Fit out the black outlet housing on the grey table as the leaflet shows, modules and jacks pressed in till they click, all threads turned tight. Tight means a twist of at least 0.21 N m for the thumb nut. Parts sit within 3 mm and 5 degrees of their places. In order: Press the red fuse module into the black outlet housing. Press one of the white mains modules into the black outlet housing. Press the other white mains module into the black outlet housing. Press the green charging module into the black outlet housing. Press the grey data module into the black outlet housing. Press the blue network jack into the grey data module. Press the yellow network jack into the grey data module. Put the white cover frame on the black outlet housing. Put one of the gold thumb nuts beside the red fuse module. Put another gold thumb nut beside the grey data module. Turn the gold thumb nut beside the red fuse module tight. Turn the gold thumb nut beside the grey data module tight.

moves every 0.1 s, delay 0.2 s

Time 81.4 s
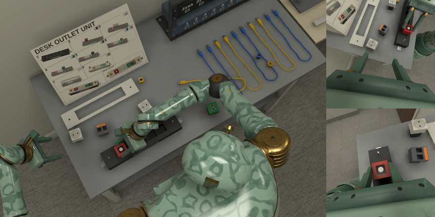C570 R452841327446578469449499586044e547791375 L395818325547582533557500418069e398775241

R500505500
R500505499
R500505499
R501506500
R501506500
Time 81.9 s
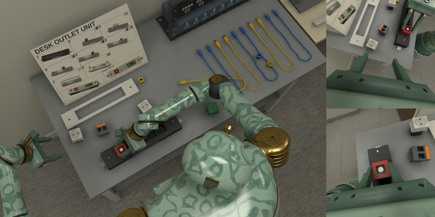C570 R452843327446578469449499586044e547792375 L395819325547582533557500418069e398775241

R501505500
R500505500
R501508500
R501510500
R501512500
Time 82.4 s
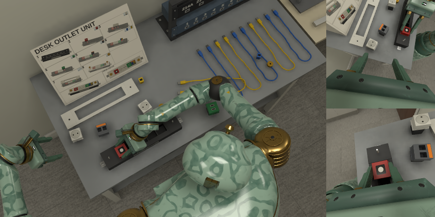C570 R452845327446578469449499586044e548793374 L395818325547582533557500418069e398775241

R501514499
R501517500
R499500500500500500500
R500500500500500498500
hold
